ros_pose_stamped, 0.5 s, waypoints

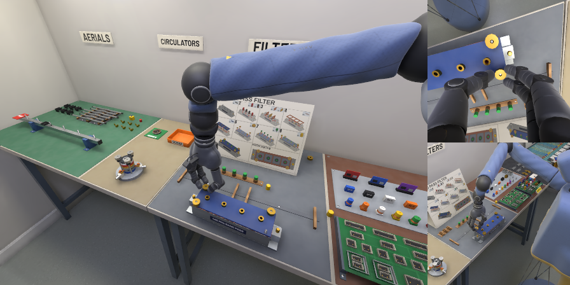R 558 195 90, 1 0 -100, 41 91 0, 17, tips 0 -20 176, 15 20 178, -15 21 178. Camera 140 27 577, 78 27 -57, 32 -95 0
pose: {position: {x: 0.5584, y: 0.1948, z: 0.0902}, orientation: {x: 0.209, y: 0.978, z: -0.001, w: 0.005}}
gripper: {position: 0.0175}
thumb: {thumb_x: 0.0000, thumb_y: -0.0196, thumb_z: 0.1764}
index: {index_x: 0.0152, index_y: 0.0203, index_z: 0.1776}
middle: {middle_x: -0.0152, middle_y: 0.0205, middle_z: 0.1778}

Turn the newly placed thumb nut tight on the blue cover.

pose: {position: {x: 0.5611, y: 0.1953, z: 0.0942}, orientation: {x: -0.275, y: 0.961, z: 0.000, w: 0.002}}
gripper: {position: 0.0195}
thumb: {thumb_x: 0.0000, thumb_y: -0.0215, thumb_z: 0.1764}
index: {index_x: 0.0152, index_y: 0.0213, index_z: 0.1775}
middle: {middle_x: -0.0152, middle_y: 0.0204, middle_z: 0.1779}
